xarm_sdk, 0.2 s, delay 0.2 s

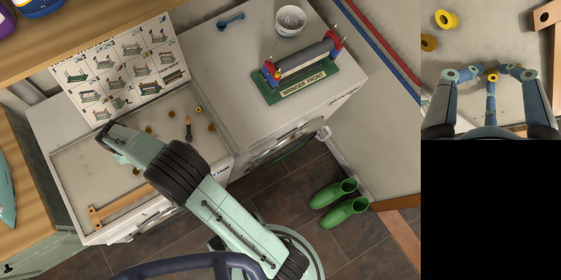R 495 205 24, 0 0 -100, -58 82 0, 31, tips 0 -23 146, 20 12 146, -21 12 146. Base. Camera 126 104 1125, 25 -15 -96, -51 -86 0
arm.set_servo_cartesian([495.1, 205.4, 24.3, -180.0, 0.2, -144.7])
arm.set_gripper_position(185)
arm.move_thumb(0.0, -23.5, 146.2)
arm.move_index(20.1, 11.6, 146.3)
arm.move_middle(-20.7, 11.6, 146.5)
base.move(0.0, 0.0, 0.0)

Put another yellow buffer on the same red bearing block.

arm.set_servo_cartesian([495.1, 205.0, 23.5, -179.9, 0.2, -144.7])
arm.set_gripper_position(59)
arm.move_thumb(0.0, -12.5, 146.2)
arm.move_index(10.1, 5.6, 146.3)
arm.move_middle(-10.7, 5.6, 146.4)
